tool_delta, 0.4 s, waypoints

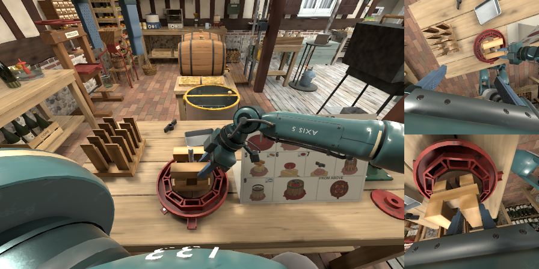R 0 382 297, -53 85 -1, 2 0 -100, 34. L -173 65 356, 0 100 0, 88 0 -48, 110. Base. Head 29 40. Camera 531, 0 64 76, 100 0 0

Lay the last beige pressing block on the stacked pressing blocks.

R500500500500501500511 B500500500
